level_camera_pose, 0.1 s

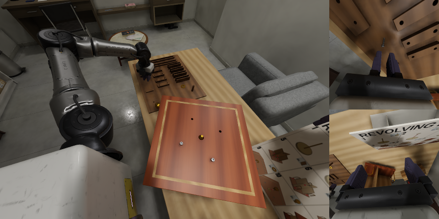R 440 274 87, 0 100 0, 33 0 -95, 94. L -115 517 568, 0 100 0, 93 0 -36, 17. Base. Head 71 58. Camera 573, 0 85 53, 100 0 0
R610568272500600500533500405094 L471629392500600500593500464017 B500500500 E500500

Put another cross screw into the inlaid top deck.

L470632392500600500594500466017
